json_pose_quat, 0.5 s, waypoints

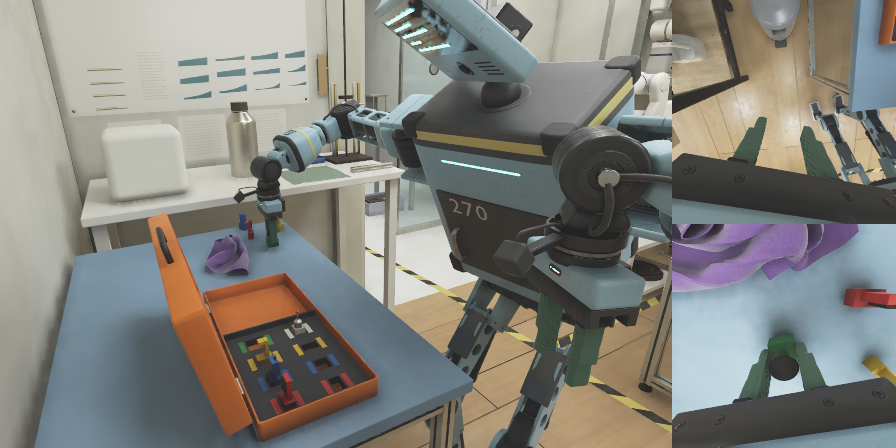R 304 -603 833, -1 -1 -100, -22 -98 1, 31. L 421 302 998, 0 0 -100, -50 -87 0, 44. Base. Camera 832 462 1293, -55 -76 -34, -80 59 -3
{"right": {"position": [0.304, -0.603, 0.833], "rotation": [0.003, 0.994, -0.108, -0.003], "gripper": 0.031}, "left": {"position": [0.421, 0.302, 0.998], "rotation": [0.001, -0.966, 0.259, -0.001], "gripper": 0.044}, "base": [0.000, 0.000, 0.000]}

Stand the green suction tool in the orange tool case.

{"right": {"position": [0.323, -0.574, 0.914], "rotation": [0.002, 0.994, -0.106, -0.004], "gripper": 0.022}}
